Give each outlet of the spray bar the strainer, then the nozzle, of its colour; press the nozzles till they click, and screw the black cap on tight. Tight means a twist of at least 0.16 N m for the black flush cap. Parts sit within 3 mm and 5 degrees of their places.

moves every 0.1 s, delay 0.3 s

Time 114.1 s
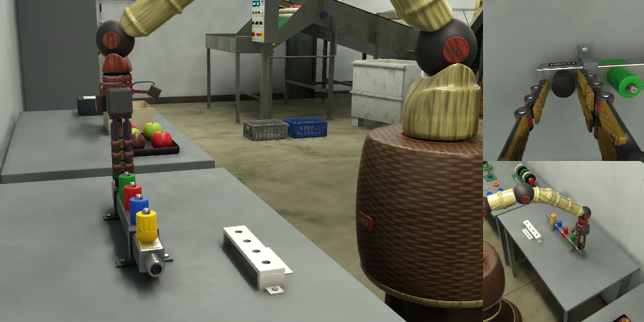C514 R434583569500600500540500408044e525459570

R501498500500444500500
R502499500500445500500
R501498499499448500500
R501498500499466500500
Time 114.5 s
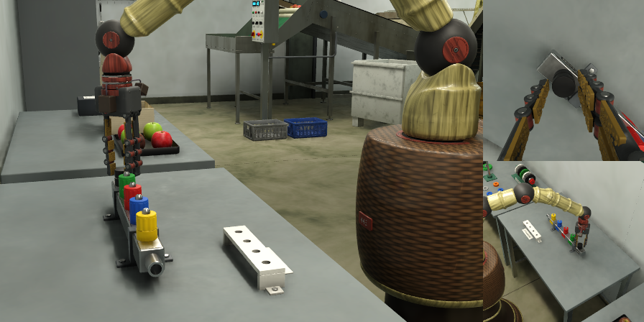C514 R433582569500600500594500465044e525459570

Re501511499
Re501511500
R502498500500500501478
hold
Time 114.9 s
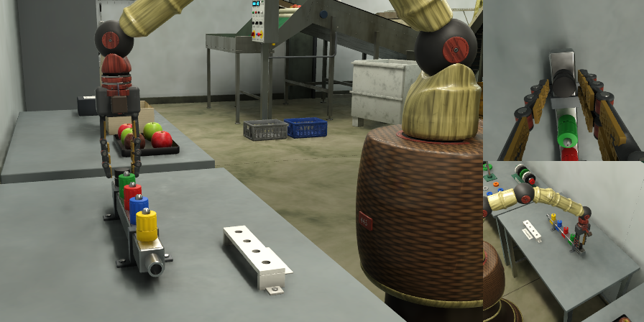C514 R434583569501600500595500532044e525460570

hold
hold
hold
hold
